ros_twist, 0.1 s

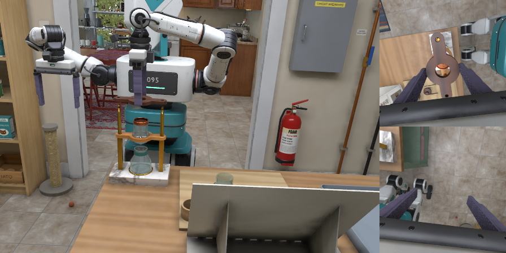R 279 -341 232, 0 0 -100, 0 -100 0, 128. L 389 -1 308, 0 1 -100, -100 -4 0, 83. Base. Camera 1418 216 608, -93 -4 -36, -6 100 5

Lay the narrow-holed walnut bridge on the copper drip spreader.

right_twist: {linear: {x: 0.000, y: 0.000, z: 0.000}, angular: {x: 0.00, y: 0.00, z: 0.00}}
right_gripper: {position: 0.128}
left_twist: {linear: {x: 0.004, y: 0.000, z: -0.026}, angular: {x: 0.00, y: 0.00, z: 0.00}}
left_gripper: {position: 0.073}
cmd_vel: {linear: {x: 0.000, y: 0.000}, angular: {z: 0.00}}
